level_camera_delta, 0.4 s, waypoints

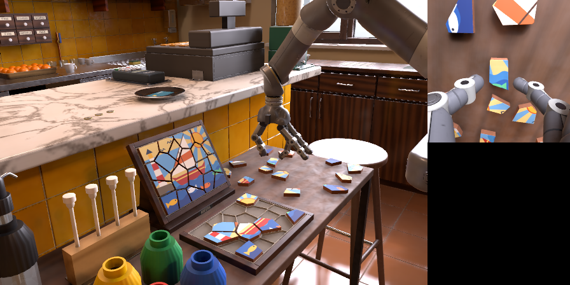R 199 470 1235, 0 100 -1, 88 0 -48, 46, tips 0 -36 176, 30 124 158, 0 33 178, -30 125 157. Base. Camera 517, -1 33 94, 100 3 0

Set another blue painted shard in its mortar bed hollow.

R501502502501501500499t500501500i500501499m500500500r500500500
